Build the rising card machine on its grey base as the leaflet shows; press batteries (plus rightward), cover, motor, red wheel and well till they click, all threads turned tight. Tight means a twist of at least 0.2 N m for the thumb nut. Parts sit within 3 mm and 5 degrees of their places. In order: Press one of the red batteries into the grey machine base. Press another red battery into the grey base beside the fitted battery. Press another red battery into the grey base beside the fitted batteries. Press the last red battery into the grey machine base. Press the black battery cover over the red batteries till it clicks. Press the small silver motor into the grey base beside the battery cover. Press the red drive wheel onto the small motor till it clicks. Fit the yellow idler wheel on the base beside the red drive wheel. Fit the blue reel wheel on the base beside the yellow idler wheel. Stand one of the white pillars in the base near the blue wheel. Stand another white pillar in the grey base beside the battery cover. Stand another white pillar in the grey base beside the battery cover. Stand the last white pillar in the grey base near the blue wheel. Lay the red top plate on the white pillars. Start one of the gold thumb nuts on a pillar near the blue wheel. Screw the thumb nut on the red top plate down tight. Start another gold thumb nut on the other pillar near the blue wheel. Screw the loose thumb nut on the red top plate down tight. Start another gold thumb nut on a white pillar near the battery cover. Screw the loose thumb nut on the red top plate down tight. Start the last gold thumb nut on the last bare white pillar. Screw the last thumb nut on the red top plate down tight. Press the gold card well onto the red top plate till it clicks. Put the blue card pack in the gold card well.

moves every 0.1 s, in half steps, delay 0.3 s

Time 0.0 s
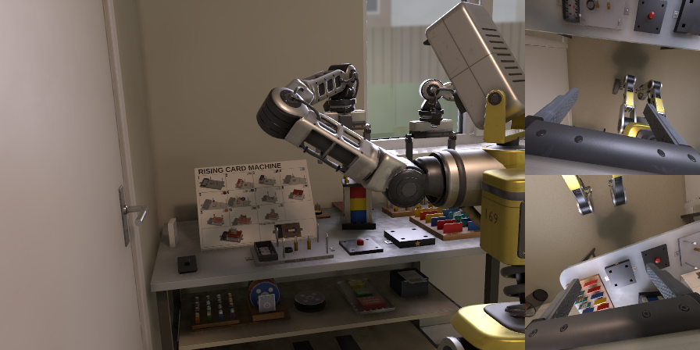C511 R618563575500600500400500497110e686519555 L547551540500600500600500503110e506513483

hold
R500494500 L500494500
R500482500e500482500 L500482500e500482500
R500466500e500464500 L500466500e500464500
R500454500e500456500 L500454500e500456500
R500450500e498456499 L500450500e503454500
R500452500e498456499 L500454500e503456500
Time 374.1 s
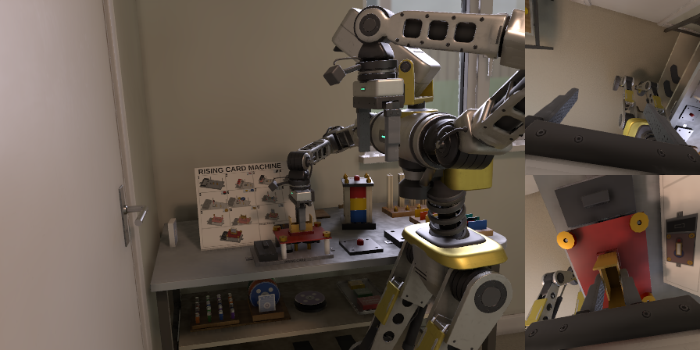C511 R522613596500600500485500599027e563550655 L546533447500600500485500599110e607495413

R500496500500500500508
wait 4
R500498500
hold
R500490500
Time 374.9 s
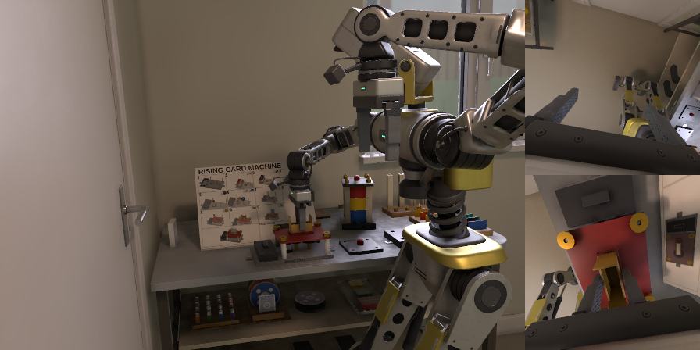C511 R522612596500600500485500599035e563550655 L546532447500600500485500599110e607494413

R502470499
R502444499500508500500
R500418500500520500500
R491408502500538500500
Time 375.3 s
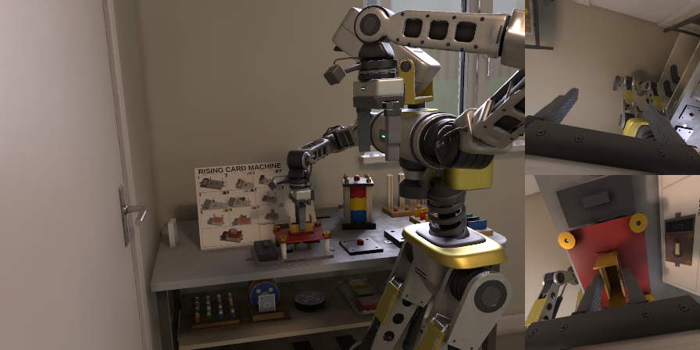C511 R522611596500600500485500599035e563549656 L546532447500600500485500599110e607495413

R474410505500560500500
R450428508497574500497
R427450510496580501500e455530481
R411472512495580504500e453508481
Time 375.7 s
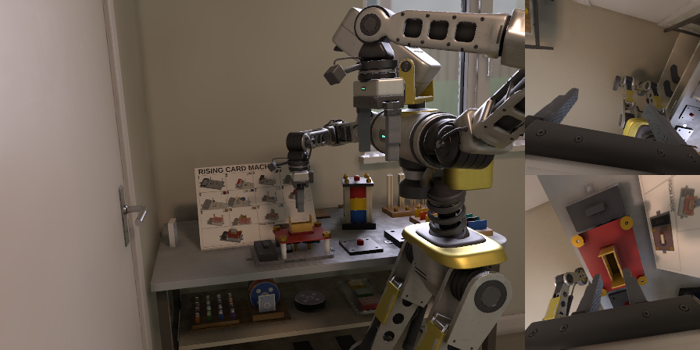C511 R521595596499600500500500600035e562544656 L546532447500600500485500599110e607495413

R404488513495580504500e454510480
R403498514497580502500e451510475
R403504514497578500500e444500470
R405506514499576498500e445502467
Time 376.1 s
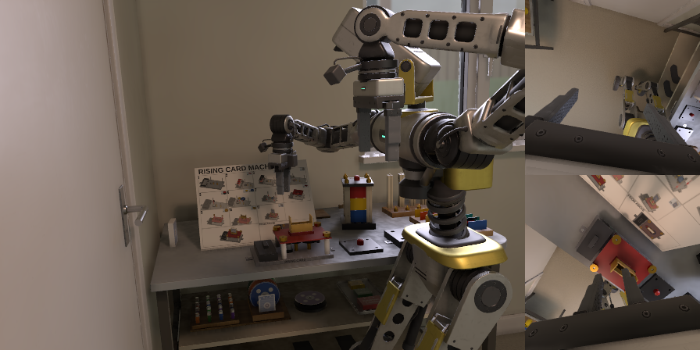C511 R507583598498600498556503583032e553549652 L546532447500600500485500599110e607495413

R413512514500572497500e448502464
R432518509502558496500e455500467
R456520506504540495500e470500477
R480518503505522496500e482498486
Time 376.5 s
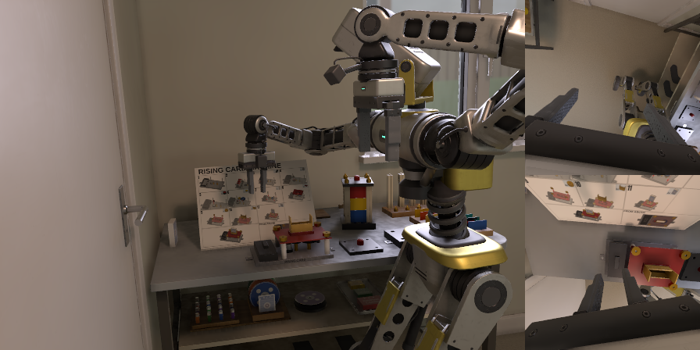C511 R486583602497600497593504537032e541550646 L546533447500600500485500599110e607495413

R494508502502508499500e494498495
hold
R500502500
hold
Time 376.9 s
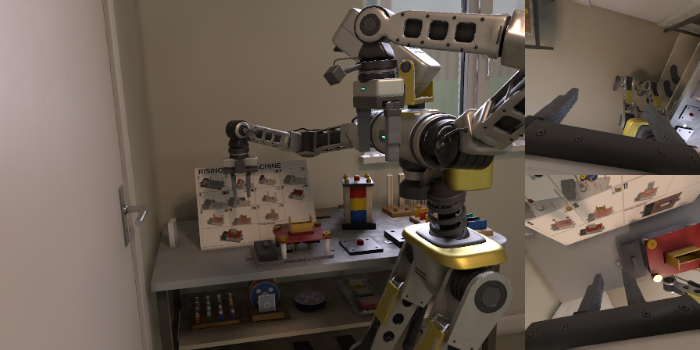C511 R475586603500600500600500505032e534550640 L546532447500600500485500599110e607495413

B504500500
B514500500
B528500501
B541500501
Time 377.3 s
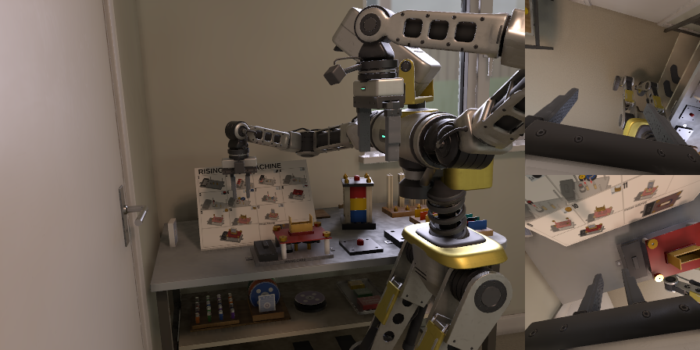C511 R475587603500600500600500505032e534550640 L546533447500600500485500599110e607495413

B551500502
B557500502
B559500502
B556500501
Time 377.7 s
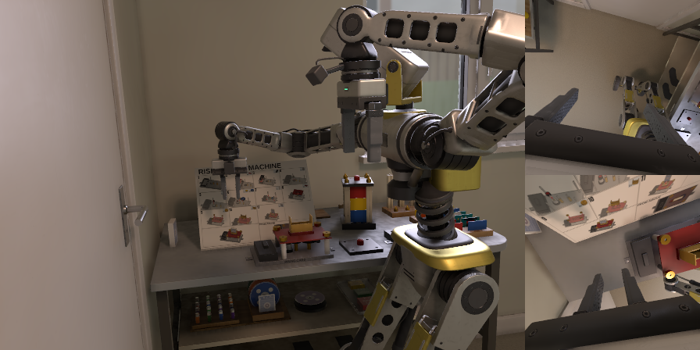C511 R464587601500600500600500505032e523550639 L536532446500600500485500599110e597495411

B550500501
B540500501
B527500501
B513500501
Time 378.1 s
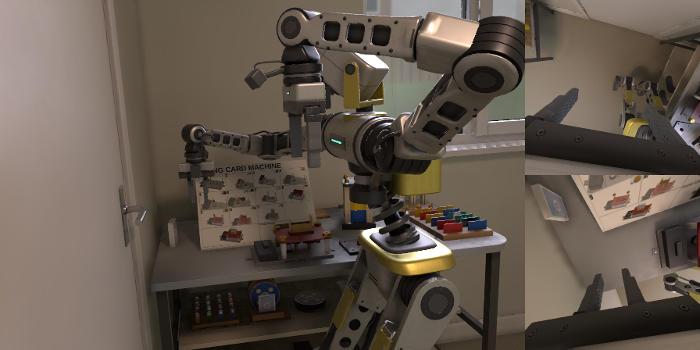C511 R439587597500600500600500506032e497550635 L511533441500600500484500599110e572495407

hold
hold
hold
hold
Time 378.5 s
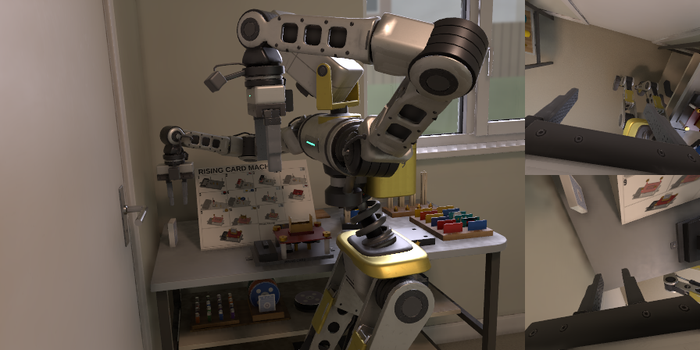C511 R425587594501600500600499506032e484550632 L498533439500600500484500599110e560494405

hold
hold
R497482510
R489466526500502500500e498478504
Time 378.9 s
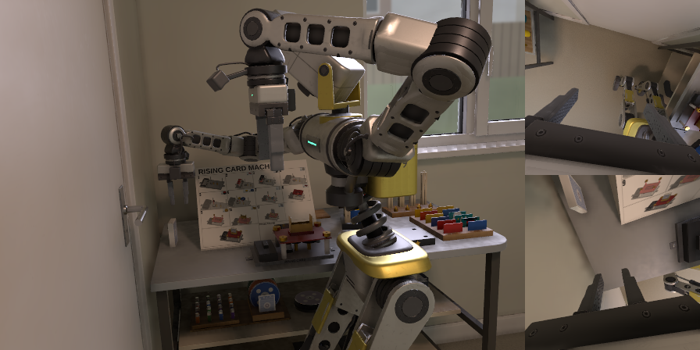C511 R426587594500600500600500506032e485550632 L499532439500600500484500599110e560495405

R476466558e503468510
R463476588500502500500
R456486605
R454496609
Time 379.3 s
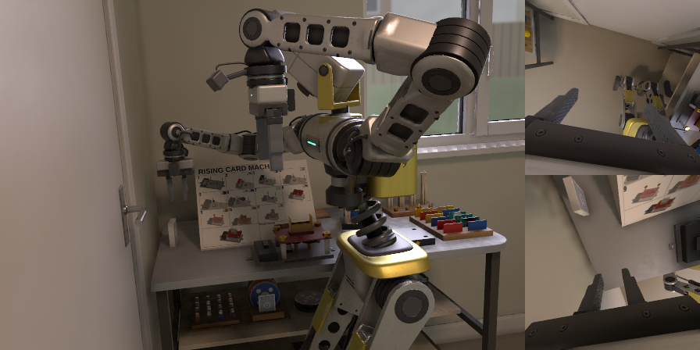C511 R425583597500600500600500506032e484548633 L499532439500600500484500599110e560495405

R454502612501500502500
R456512605
R469550573
R484590535
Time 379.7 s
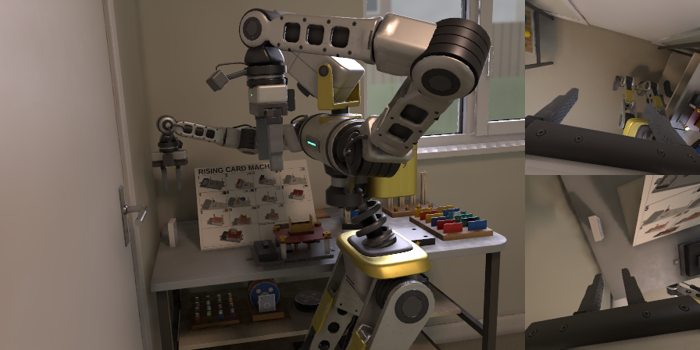C511 R416580618501600499600499505032e484544633 L499532439500600500484500599110e560495405

R494608512
R498604501
R500578500
R500550500
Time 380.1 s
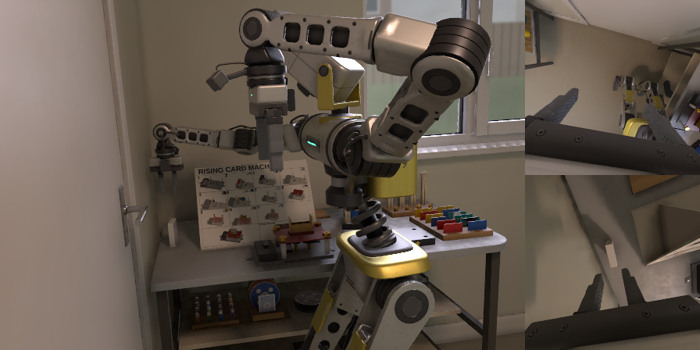C511 R409590634500600499600500505032e480545630 L499532439500600500484500599110e560495405

R500524500
R500508500
hold
hold
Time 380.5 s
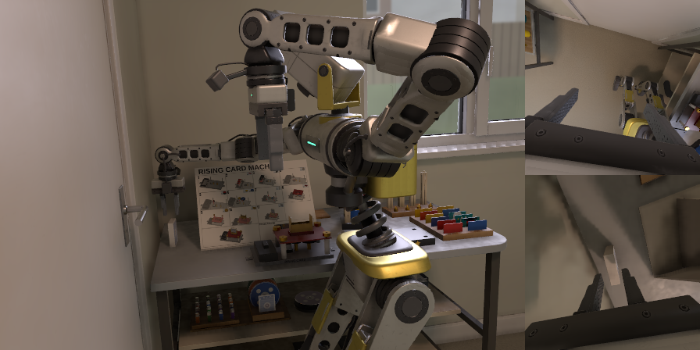C511 R409608635500600500600500505032e481551629 L499532439500600500484500599110e560495405

R500518500
R500538500
R499544498
R500538500
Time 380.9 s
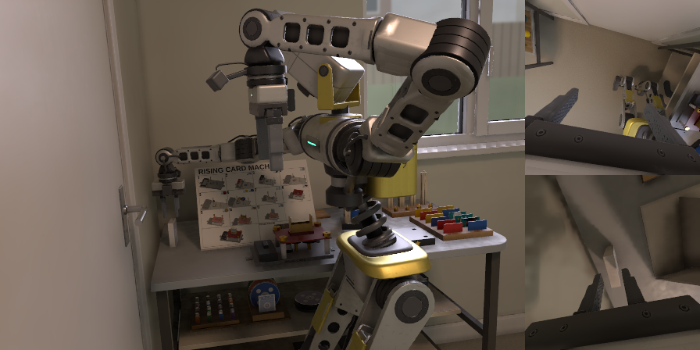C511 R409609635500600500600500505032e481551629 L499532439500600500484500599110e560495405

R500522500
hold
hold
R500500500500500500468
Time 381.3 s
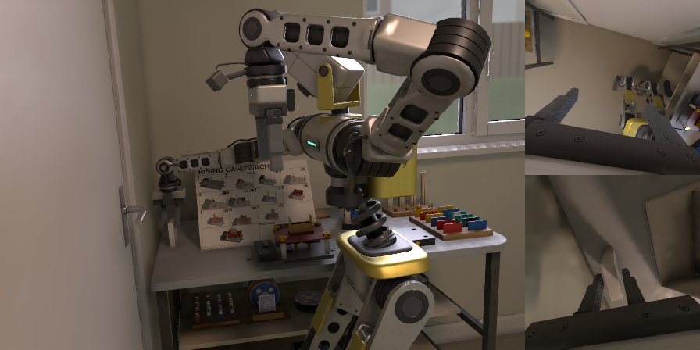C511 R409618635500600500600500505032e480555627 L499532439500600500484500599110e560495405

hold
hold
hold
hold
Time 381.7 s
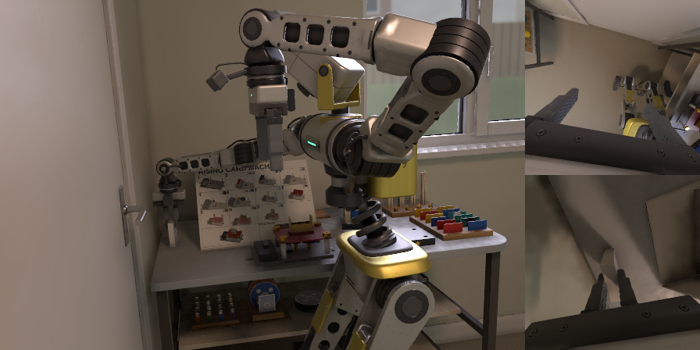C511 R409618635500600500600500505018e480555627 L499532439500600500484500599110e560495405

hold
R500476500
R500450500
R500418500
R502396499
R502384496
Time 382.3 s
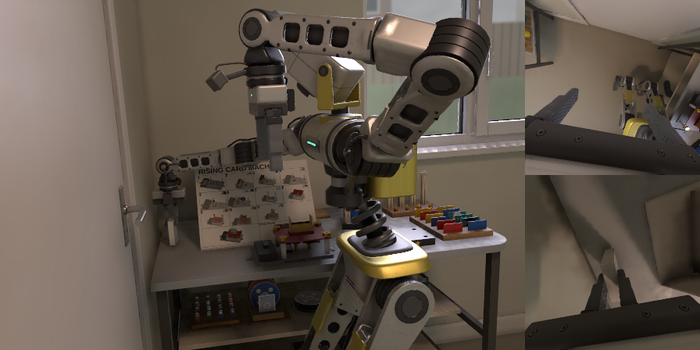C511 R409615635500600500600500505018e481554627 L498532439500600500484500599110e560495405

R506390488
R522430449
R539474408
R547498390
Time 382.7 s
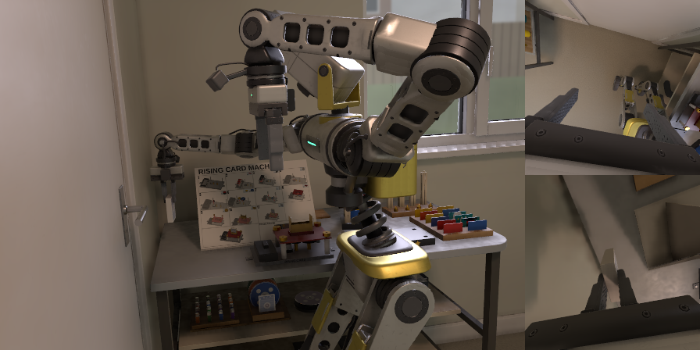C511 R409592634500600500600500505018e481547630 L499532439500600500484500599110e560495405

R551502387
R549504391
R543504400
R533506423
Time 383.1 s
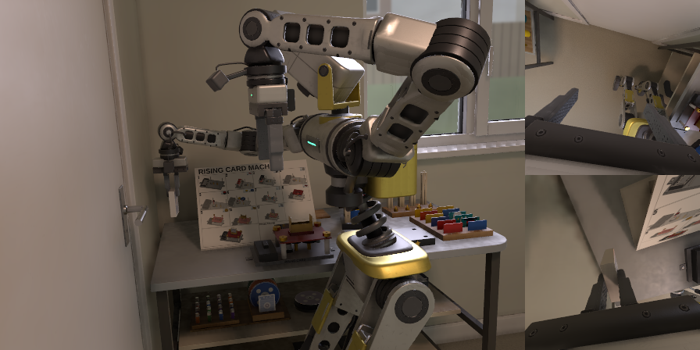C511 R418585615499600501600501505018e485546634 L499532439500600500484500599110e560495405

R521508452
R509506476
hold
hold
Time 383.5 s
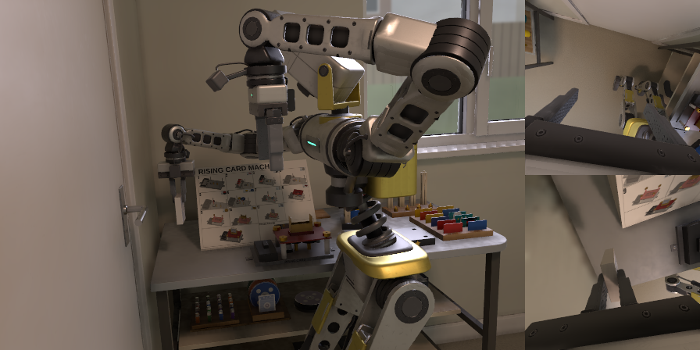C511 R426586596500600500600500505018e485548634 L499533439500600500484500599110e560495405

hold
B496500500
B486500500
B472500499
B459500498
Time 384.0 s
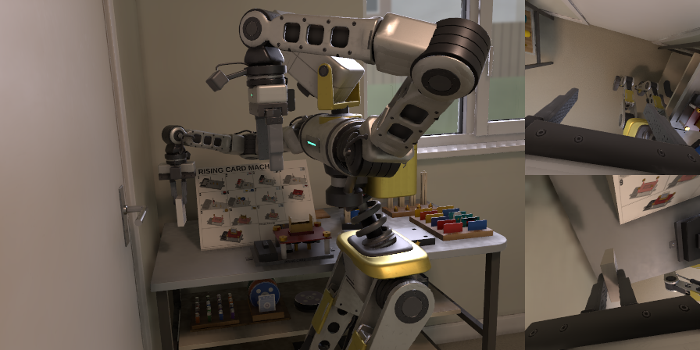C511 R427587594500600500600500505018e485549633 L499532439500600500484500599110e560495405

B450500498
R503498500 B443500498
B441500498
B442500498
